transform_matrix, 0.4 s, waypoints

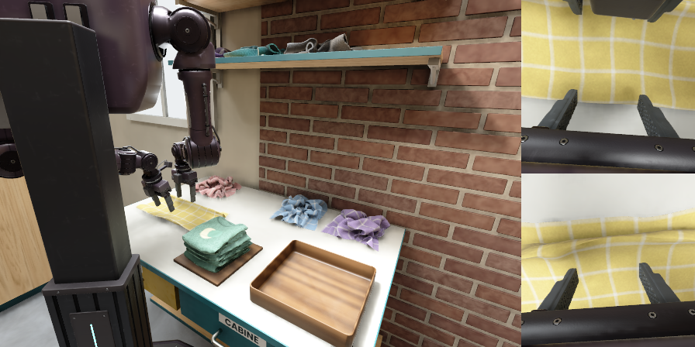R 433 -118 61, 0 0 -100, -65 -76 0, 77. L 347 -46 62, 21 -18 -96, -64 -77 0, 77. Base. Camera -656 -317 530, 94 -11 -32, -11 -99 1
right matrix: 0.763 -0.647 0.001 0.433 -0.647 -0.763 -0.002 -0.118 0.002 0.001 -1.000 0.061; gripper: 0.077
left matrix: 0.736 -0.643 0.209 0.347 -0.619 -0.765 -0.177 -0.046 0.274 0.001 -0.962 0.062; gripper: 0.077
base: 0.000 0.000 0.000

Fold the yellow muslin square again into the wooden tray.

right matrix: 0.761 -0.649 0.001 0.430 -0.649 -0.761 -0.002 -0.119 0.002 0.001 -1.000 0.018
left matrix: 0.741 -0.645 0.188 0.351 -0.627 -0.764 -0.153 -0.051 0.242 -0.004 -0.970 0.019
